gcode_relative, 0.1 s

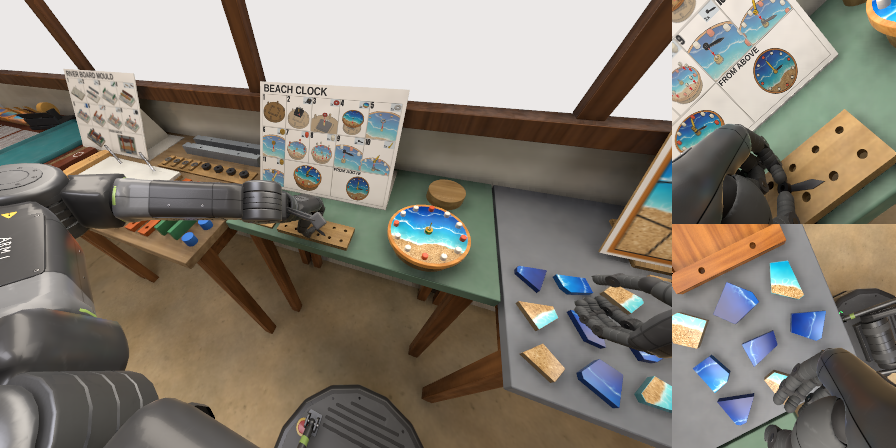R 435 -270 900, 71 34 -61, -55 -26 -79, 20, tips 15 30 125, 21 65 125, 4 65 125, -13 65 121, -27 67 109. L 488 256 791, 5 0 -100, -100 8 -5, 2, tips 17 -34 106, 19 -58 108, 7 -44 67, -10 -41 59, -21 -40 54. Base. Camera 158 32 1253, 59 29 -75, 37 -93 -7

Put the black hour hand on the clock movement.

T1 G91 G1 X0.0 Y0.0 Z0.0 A0.0 B0.0 C0.0 S20.6
T2 G91 G1 X0.0 Y0.0 Z1.0 A0.0 B0.0 C0.0 S0.0
